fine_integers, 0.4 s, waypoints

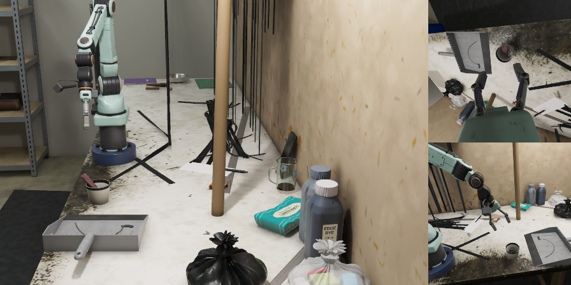R -37 -354 238, 0 -34 -94, -17 93 -34, 55. Camera 228 -1937 686, 8 95 -31, 100 -8 0
-3742,-35356,23806,2690,-30548,5389,5462

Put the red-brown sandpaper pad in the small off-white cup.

done
